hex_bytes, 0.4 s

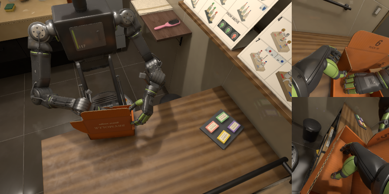R -166 898 488, 2 100 -1, 99 -1 14, 87, tips 16 -6 123, 20 97 125, 3 93 124, -13 98 122, -28 98 106. L -48 753 436, -75 60 -26, -35 -2 94, 49, tips 14 -13 125, 21 -79 125, 4 -75 124, -12 -71 122, -27 -73 110. Base. Camera 1734, 2 81 59, 100 -3 0

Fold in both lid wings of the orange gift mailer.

7FA7FB7DC80080080020A8008008008008008008008008008008008008008008006A18556507336A48C7B4E800800800800800800800800800800800800800800800800800800
